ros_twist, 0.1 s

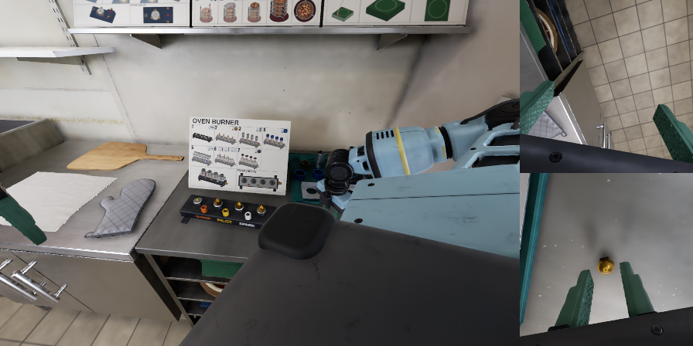R 171 -566 46, -7 -10 -99, -87 49 1, 31. L 431 31 340, 0 0 -100, 0 100 0, 110. Base. Head -55 36. Camera 119 -71 537, 46 -66 -59, -82 -57 0

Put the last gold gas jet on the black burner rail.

right_twist: {linear: {x: -0.006, y: -0.006, z: -0.009}, angular: {x: 0.19, y: -0.14, z: 0.00}}
right_gripper: {position: 0.031}
left_twist: {linear: {x: 0.000, y: 0.000, z: 0.000}, angular: {x: 0.00, y: 0.00, z: 0.00}}
left_gripper: {position: 0.110}
cmd_vel: {linear: {x: 0.000, y: 0.000}, angular: {z: 0.00}}
head: {pan: 0.00, tilt: 0.00}
